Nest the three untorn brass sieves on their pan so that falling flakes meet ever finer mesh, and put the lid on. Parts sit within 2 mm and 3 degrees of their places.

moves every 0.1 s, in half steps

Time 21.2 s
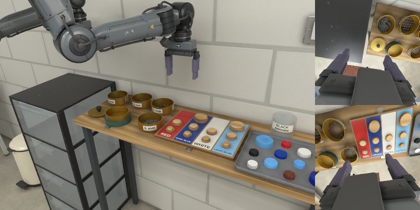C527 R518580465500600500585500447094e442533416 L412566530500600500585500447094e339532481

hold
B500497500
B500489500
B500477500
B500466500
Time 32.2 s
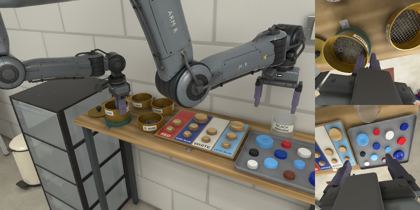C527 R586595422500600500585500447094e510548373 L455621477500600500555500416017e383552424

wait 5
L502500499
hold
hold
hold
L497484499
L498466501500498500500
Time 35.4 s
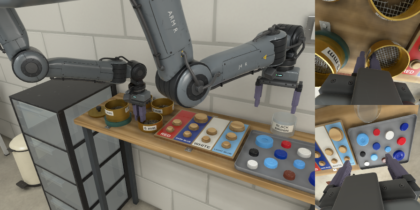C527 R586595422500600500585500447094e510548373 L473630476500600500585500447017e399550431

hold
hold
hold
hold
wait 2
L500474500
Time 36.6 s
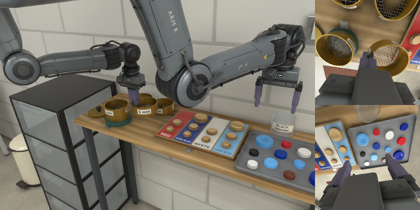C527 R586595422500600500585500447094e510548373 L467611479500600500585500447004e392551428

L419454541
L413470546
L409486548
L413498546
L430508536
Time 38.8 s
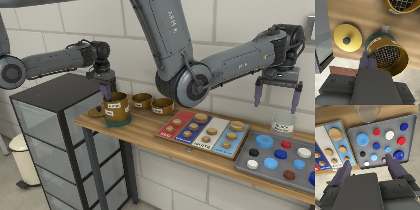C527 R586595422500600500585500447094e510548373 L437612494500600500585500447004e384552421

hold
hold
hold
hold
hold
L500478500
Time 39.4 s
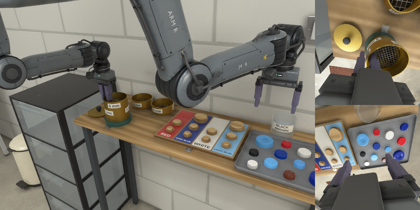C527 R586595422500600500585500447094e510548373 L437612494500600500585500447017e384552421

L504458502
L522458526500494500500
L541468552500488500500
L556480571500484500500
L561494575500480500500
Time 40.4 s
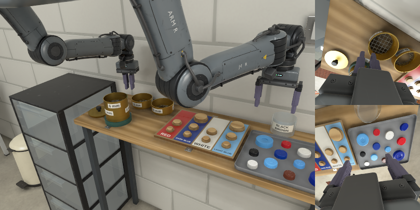C527 R586595422500600500585500447094e510548373 L459612522500600500596500473017e406544451

L510550512502488499500
L502530503502494499500
hold
hold
L498500501
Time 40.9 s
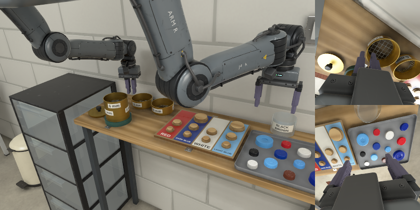C527 R586595422500600500585500447094e510548373 L461619524500600500598500479017e409543453

hold
hold
L500524500
L500548500
L500550500
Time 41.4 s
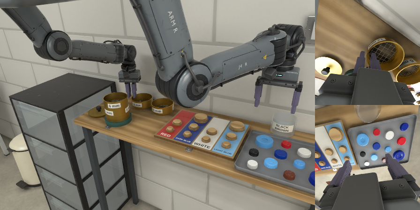C527 R586595422500600500585500447094e510548373 L461626524500600500598500479017e410542454

L501540502
L501522502
hold
L499500498
L499500498500500500483
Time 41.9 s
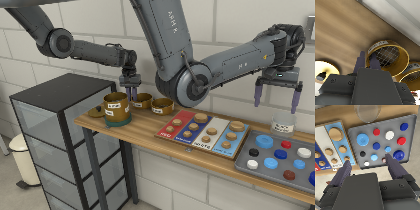C527 R586595422500600500585500447094e510548373 L461630524500600500598500479017e412540456

hold
hold
hold
hold
hold
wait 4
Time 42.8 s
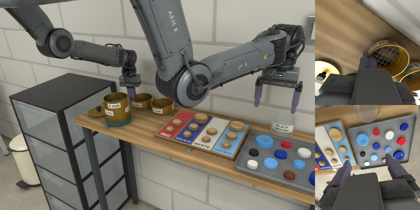C527 R586595422500600500585500447094e510548373 L461630524500600500598500479004e412540456

L500476500
L499450498
L495426496
L491410489
L483404478
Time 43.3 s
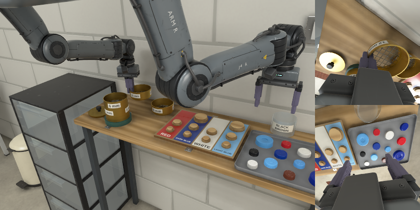C527 R586595422500600500585500447094e510548373 L460618523500600500598500479004e407544451

L475408466
L464422452
L454434442
L447454430
L442472423
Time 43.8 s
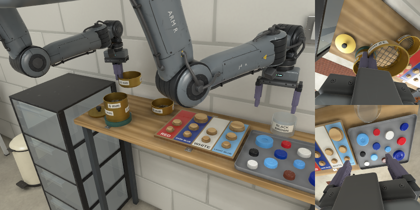C527 R586595422500600500585500447094e510548373 L449595509500600501598500479004e394550438

L440490420
L443504425
L454516442
L469520460
L485514481
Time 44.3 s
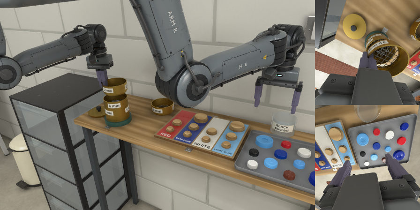C527 R586595422500600500585500447094e510548373 L437596492500600500598500479004e380551421

hold
hold
hold
L500512500
L500526500
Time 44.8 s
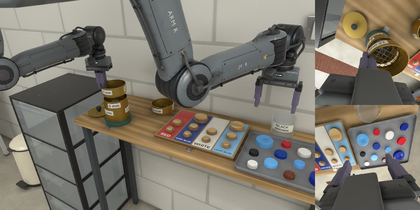C527 R586595422500600500585500447094e510548373 L436598491500600500598500479004e379551420

L502528499
L502522499
L500516500
L500510500
L500504500
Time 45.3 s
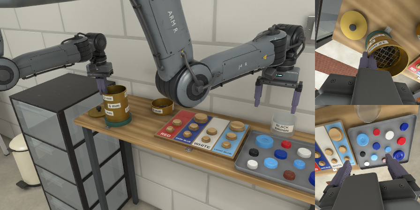C527 R586595422500600500585500447094e510548373 L436604490500600500598500479004e380551419

hold
L500500500
hold
L500500500500500500513
hold
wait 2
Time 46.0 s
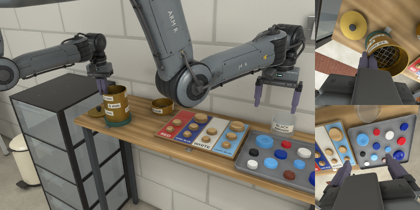C527 R586595422500600500585500447094e510548373 L436604491500600500598500479013e380551419

hold
hold
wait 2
L500478500
L499454503500500500525
L488446518503500498500
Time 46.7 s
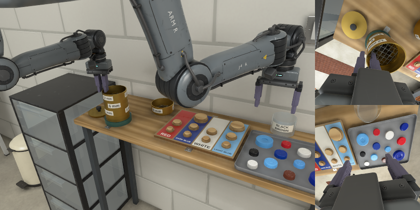C527 R586595422500600500585500447094e510548373 L436599491500600500598500479017e380551420

L475454535507500496500
L457482555508500494500
L449514567508500494500
L456550557505500497500
L470578541
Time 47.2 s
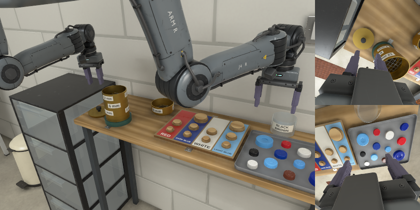C527 R586595422500600500585500447094e510548373 L425598504505600506598497479042e383551420

L483594518498500504500
L493596504494500506500
L496578498492500506500
L499556498493500504500
L500530500497500502500
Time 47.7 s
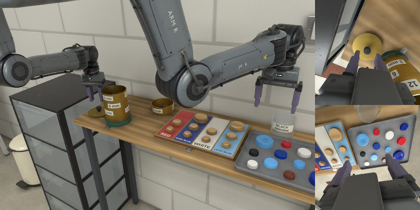C527 R586595422500600500585500447094e510548373 L423619507501600501598499479042e387552424

L499510498
hold
hold
L500520500
L500540500
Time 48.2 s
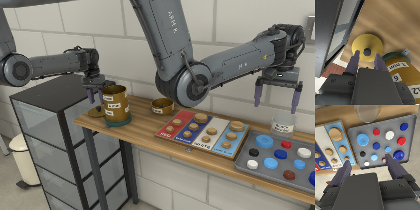C527 R586595422500600500585500447094e510548373 L422623506500600500598500479042e387552425

L502542499
L502532499
L500518500
hold
L500500500
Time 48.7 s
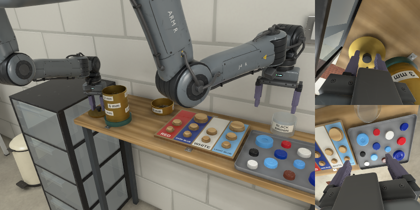C527 R586595422500600500585500447094e510548373 L423630506500600500598500479042e388551426

L500500500500500500460
L500500500500500500460
L500500500500500500460
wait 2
L500500500500500500467
hold
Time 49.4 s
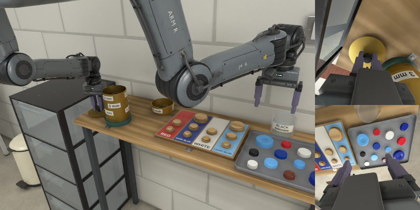C527 R586595422500600500585500447094e510548373 L423630506500600500598500479023e388551426

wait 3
R500498500 L500502500
R500490500e500490500 Le497490507
R500480500e500480500 Le498480508
R500474500e500472500 Le504472509
R500470500e500468500 Le507468510
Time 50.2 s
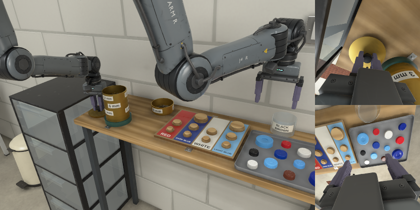C527 R586590422500600500585500447094e510544373 L423630506500600500598500479023e388548427

R500466500e500466500 Le508464512
R500468500e500466500 Le508466512
R500472500e500470500 Le505470511
R500478500e500478500 L500500500e504478509
R500488500e500488500 Le503488505
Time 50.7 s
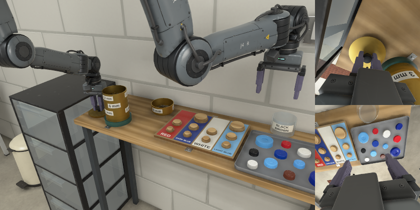C527 R586582422500600500585500447094e510536373 L423630506500600500598500479023e390539430

hold
hold
L499474498
L499444498
R500498500 L500416500
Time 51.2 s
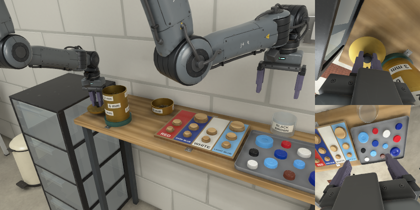C527 R586582422500600500585500447094e510535373 L422622506500600500598500479023e389539427

L500396500
L501388502
L502388499
L510392493
L522398483
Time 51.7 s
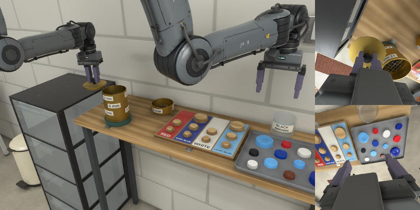C527 R586582422500600500585500447094e510535373 L424592505501600501598500479023e385539423

L549422465
L571450448
L582484439
L580510440
L565526453
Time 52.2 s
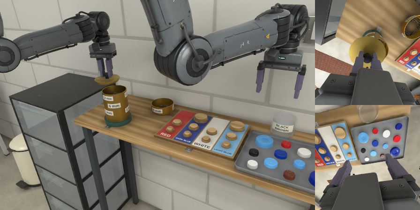C527 R586582422500600500585500447094e510535373 L443586491500600500598500479023e383539424

L544530469
L522520486
L507506496500500500500
hold
hold
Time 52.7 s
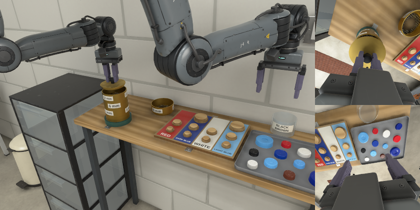C527 R586582422500600500585500447094e510535373 L448589488500600500598500479023e383539424

L500512500
L502526499
L500528500
L500522500
L500516500
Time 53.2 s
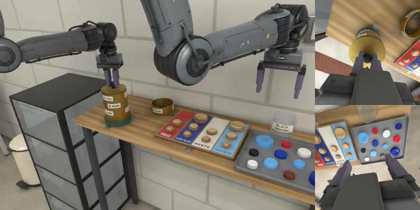C527 R586582422500600500585500447094e510535373 L448595488500600500598500479023e384539424

L500510500
L500504500
L500502500
hold
hold
L500502500500500500511
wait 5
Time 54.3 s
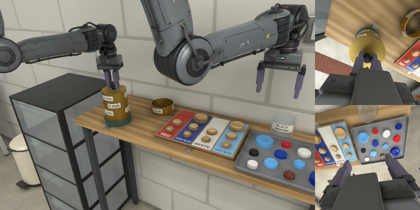C527 R586582422500600500585500447094e510535373 L448596488501600500598500479023e384539423

hold
hold
hold
hold
L500488500500500500540
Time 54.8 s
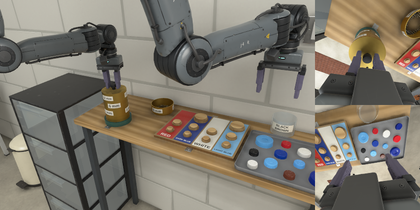C527 R586582422500600500585500447094e510535373 L448596488500600500598500479034e384539423

L499466498500500500540
L489454483500500500540
L475452462500500500532
L460464440
L453482428
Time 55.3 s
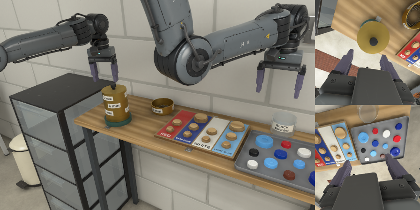C527 R586582422500600500585500447094e510535373 L442585478501600500598499479076e377538419

L455494432
L464500445
L478500467
L493500486
hold
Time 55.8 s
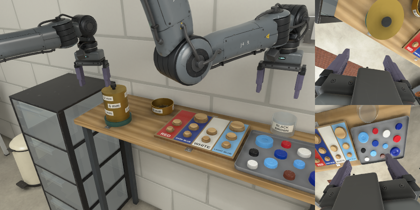C527 R586582422500600500585500447094e510535373 L435585468501600500598499479094e365536410

hold
hold
hold
hold
hold
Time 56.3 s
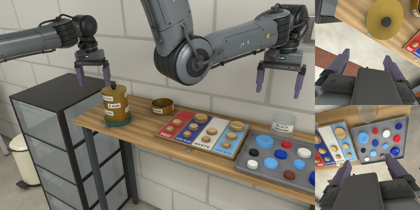C527 R586582422500600500585500447094e510535373 L435585468501600500598500479094e365536410

hold
hold
hold
hold
hold
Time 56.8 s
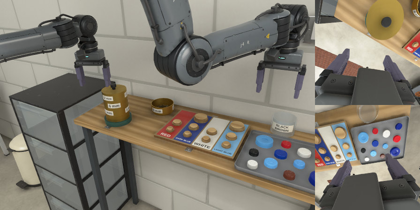C527 R586582422500600500585500447094e510535373 L435585468500600500598500479094e365536410

done
